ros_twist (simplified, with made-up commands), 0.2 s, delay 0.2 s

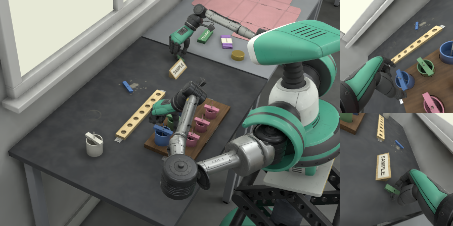R 651 -384 16, 2 5 -100, 46 88 5, 6, tips 15 30 124, 16 59 126, 6 44 74, -10 40 66, -21 39 59. L 457 136 94, 1 0 -100, -100 0 -1, 57, tips 15 2 124, 15 -96 125, 7 -44 68, -10 -41 60, -22 -40 55. Base. Camera -67 1250 1191, 31 -70 -65, -89 -46 7

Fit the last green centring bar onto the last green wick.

right_twist: {linear: {x: -0.047, y: 0.066, z: 0.143}, angular: {x: 0.00, y: 0.00, z: 0.20}}
right_gripper: {position: 0.000}
right_thumb: {thumb_x: 0.000, thumb_y: 0.021, thumb_z: -0.008}
right_index: {index_x: 0.004, index_y: -0.020, index_z: -0.011}
right_middle: {middle_x: 0.003, middle_y: -0.001, middle_z: -0.014}
right_ring: {ring_x: 0.000, ring_y: 0.000, ring_z: -0.012}
right_little: {little_x: -0.001, little_y: 0.000, little_z: -0.008}
left_twist: {linear: {x: 0.079, y: 0.173, z: 0.046}, angular: {x: 0.00, y: 0.02, z: 0.00}}
left_gripper: {position: 0.058}
left_thumb: {thumb_x: 0.000, thumb_y: 0.000, thumb_z: 0.000}
left_index: {index_x: 0.000, index_y: 0.000, index_z: 0.000}
left_middle: {middle_x: 0.000, middle_y: 0.001, middle_z: 0.005}
left_ring: {ring_x: 0.000, ring_y: 0.001, ring_z: 0.007}
left_little: {little_x: 0.000, little_y: 0.000, little_z: 0.000}
cmd_vel: {linear: {x: 0.000, y: 0.000}, angular: {z: 0.00}}
